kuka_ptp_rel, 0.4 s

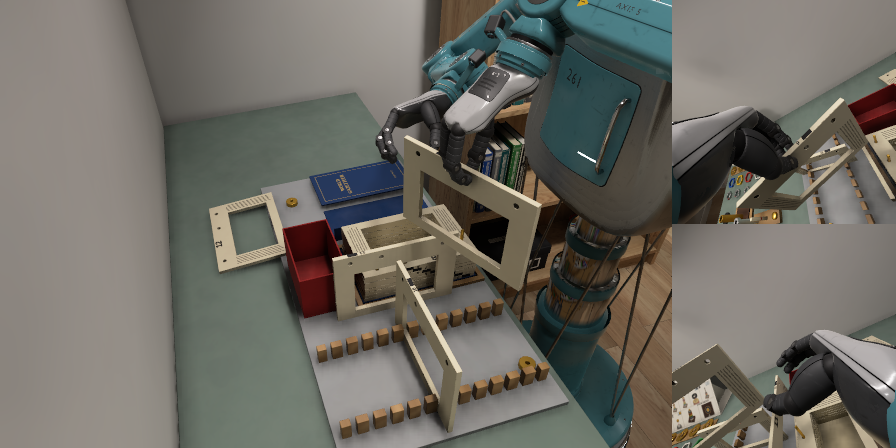R joints 37 31 -57 131 -3 -62 127, 454 7 276, 35 87 -34, 93 -38 0, 45, tips 15 17 124, 24 76 125, 6 77 125. L joints 114 44 -93 122 72 -96 95, 453 184 353, -1 0 -100, -94 -33 1, 3, tips 16 -37 124, 23 -55 125, 5 -54 125. Torso joints 398. Base. Camera 756 698 748, -18 -75 -64, -96 28 -5

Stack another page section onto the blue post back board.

R: PTP_REL {A1 -11.54, A2 -14.92, A3 -2.45, A4 -9.25, A5 -30.47, A6 4.24, A7 12.79}
R: GRIP(44.4)
L: PTP_REL {A1 -1.37, A2 -16.23, A3 -2.83, A4 -19.90, A5 0.27, A6 -4.86, A7 10.61}
L: GRIP(0.0)
